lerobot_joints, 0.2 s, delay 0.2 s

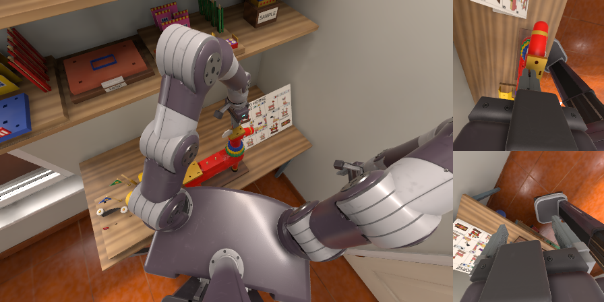R joints 46 15 21 126 0 18 46, 258 -393 399, 0 -1 -100, -100 3 0, 94. L joints -20 41 -12 112 0 38 -30, 446 47 437, 0 0 -100, -77 -64 0, 3. Torso joints 946. Base. Camera 5 9 1042, 45 8 -89, 17 -99 0
{"right_j1.pos": 46.0, "right_j2.pos": 15.3, "right_j3.pos": 21.0, "right_j4.pos": 125.7, "right_j5.pos": -0.3, "right_j6.pos": 17.5, "right_j7.pos": 46.3, "right_grip.pos": 100, "left_j1.pos": -20.1, "left_j2.pos": 40.9, "left_j3.pos": -11.7, "left_j4.pos": 111.9, "left_j5.pos": 0.0, "left_j6.pos": 38.5, "left_j7.pos": -29.9, "left_grip.pos": 3, "t1.pos": 945.8, "forward.pos": 0.0, "left.pos": 0.0, "turn_left.pos": 0.0}

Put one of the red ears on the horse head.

{"right_j1.pos": 46.0, "right_j2.pos": 15.3, "right_j3.pos": 21.0, "right_j4.pos": 125.7, "right_j5.pos": -0.3, "right_j6.pos": 17.5, "right_j7.pos": 46.3, "right_grip.pos": 100, "left_j1.pos": -20.1, "left_j2.pos": 41.8, "left_j3.pos": -11.0, "left_j4.pos": 112.0, "left_j5.pos": 0.0, "left_j6.pos": 36.8, "left_j7.pos": -30.0, "left_grip.pos": 0, "t1.pos": 945.8, "forward.pos": -0.1, "left.pos": -0.1, "turn_left.pos": 0.0}
